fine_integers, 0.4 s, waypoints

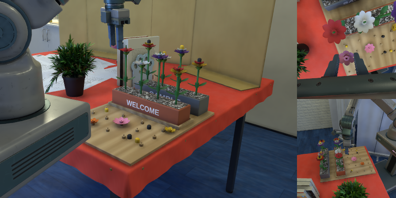R 564 33 257, 5 -2 -100, -45 -89 0, 33. Base. Camera -351 -485 442, 86 37 -34, 40 -91 4
56436,3261,25665,30424,-7322,864,3308,0,0,0

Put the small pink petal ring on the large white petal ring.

60372,-4267,25201,29121,-11240,755,3018,-22,-1,0
